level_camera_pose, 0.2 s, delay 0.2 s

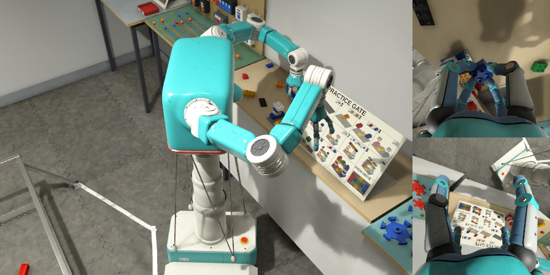R 290 967 1072, -1 100 0, -9 0 100, 126, tips 0 -73 123, 72 0 123, 0 72 123, -72 0 123. L 352 1268 1669, 0 100 -1, 66 0 75, 26, tips 0 20 121, 21 0 122, 0 -19 121, -18 0 122. Base. Camera 1375, -3 67 74, 100 5 0
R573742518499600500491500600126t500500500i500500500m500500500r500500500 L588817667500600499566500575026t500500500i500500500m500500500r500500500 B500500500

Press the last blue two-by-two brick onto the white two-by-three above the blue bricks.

L570813662500600500579500562011t500479488i469500480m500528482r530500481
